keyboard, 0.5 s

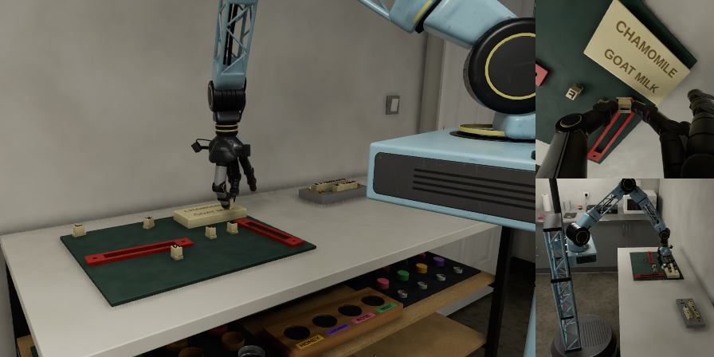R -103 306 1153, 2 100 6, 33 -6 94, 18, tips 0 -22 176, 30 108 169, 0 19 178, -30 108 169. Base. Camera 395, 0 21 98, 100 -2 0

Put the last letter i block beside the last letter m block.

> d89 r8 w86 q15 x15 index 0 -4 2 ring 0 -5 3
